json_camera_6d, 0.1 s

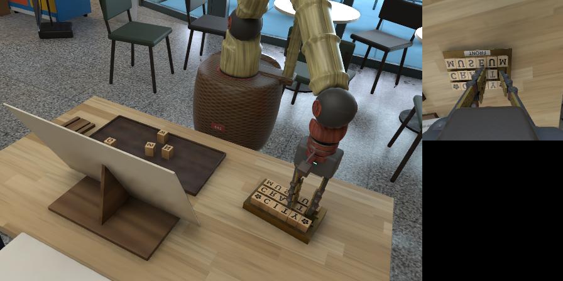R 229 156 845, -7 80 59, 81 40 -43, 34. Base. Camera 668, 7 -81 -59
{"arm": {"position": [0.229, 0.156, 0.845], "rotation": [0.582, -0.450, 0.677, 0.810, 0.395, -0.434], "gripper": 0.034}, "base": [0.000, 0.000, 0.000]}

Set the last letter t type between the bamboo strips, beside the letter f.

{"arm": {"position": [0.228, 0.154, 0.844], "rotation": [0.583, -0.450, 0.677, 0.810, 0.396, -0.434], "gripper": 0.040}, "base": [0.000, 0.000, 0.000]}
